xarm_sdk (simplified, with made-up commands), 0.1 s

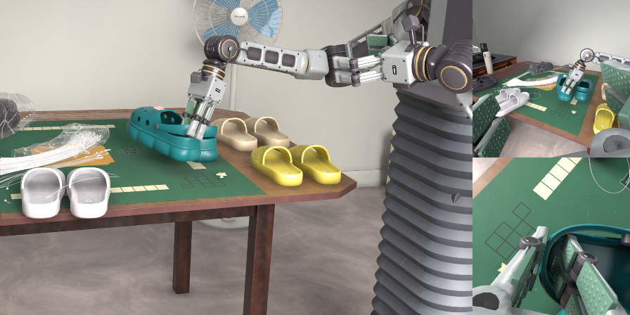R 606 -443 119, 39 22 -89, 40 -92 -5, 19. L 447 66 390, 45 -89 -7, -84 -45 29, 112. Camera 1185 1324 585, -36 -89 -28, -93 36 6
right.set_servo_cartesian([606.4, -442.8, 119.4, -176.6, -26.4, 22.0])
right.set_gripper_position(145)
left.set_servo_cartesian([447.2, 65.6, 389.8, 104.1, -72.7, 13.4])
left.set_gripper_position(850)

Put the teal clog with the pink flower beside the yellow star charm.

right.set_servo_cartesian([584.9, -399.3, 119.2, -176.5, -26.4, 31.4])
right.set_gripper_position(0)
left.set_servo_cartesian([447.2, 65.7, 389.8, 103.9, -72.8, 13.6])
